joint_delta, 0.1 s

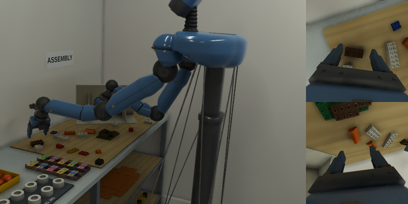R joints -18 20 105 0 -97 18, 601 -51 120, 45 14 -88, -2 99 14, 69. L joints 9 46 51 20 -75 139, 774 258 75, 42 -26 -87, -51 -86 1, 77. Torso joints 647. Base. Camera -324 1533 690, 32 -92 -25, -94 -34 6

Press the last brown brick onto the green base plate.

L499502491499511502500 B500500500
